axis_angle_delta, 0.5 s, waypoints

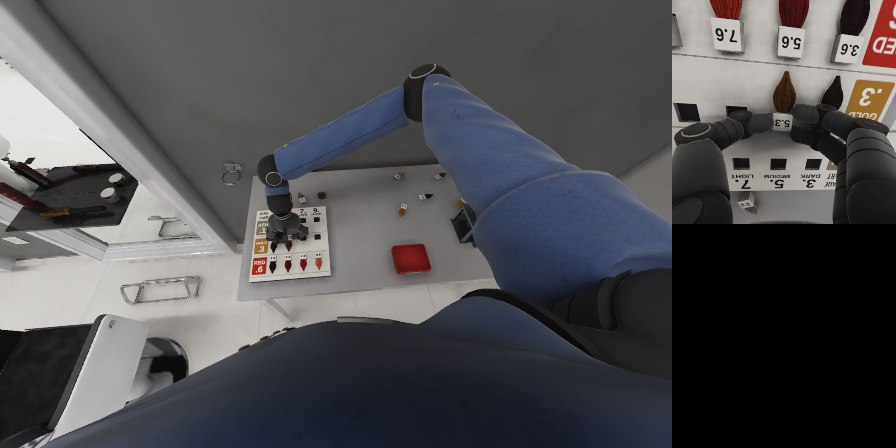R 571 114 842, 1 7 -100, 4 100 7, 20, tips 0 -24 158, 15 18 160, -15 18 160. Base. Head -9 59. Camera 125 -14 1661, 51 -8 -86, -15 -99 0

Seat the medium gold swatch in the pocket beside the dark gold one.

position: 0.1 0.0 -0.1; gripper: 0.5; thumb: 0.0 0.3 -0.1; index: 0.0 -0.2 -0.1; middle: 0.0 -0.2 -0.1
base: 0.0 0.0 0.0
head: 0.1 -0.1
